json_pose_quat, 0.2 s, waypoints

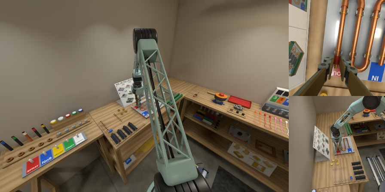R 756 -464 53, 0 0 -100, -100 2 0, 19. Base. Camera 43 147 759, 60 -60 -53, -71 -71 0
{"arm": {"position": [0.756, -0.464, 0.053], "rotation": [0.002, -0.699, 0.715, 0.000], "gripper": 0.019}, "base": [0.000, 0.000, 0.000]}

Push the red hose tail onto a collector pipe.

{"arm": {"position": [0.757, -0.465, 0.052], "rotation": [0.001, -0.699, 0.716, -0.001], "gripper": 0.032}}
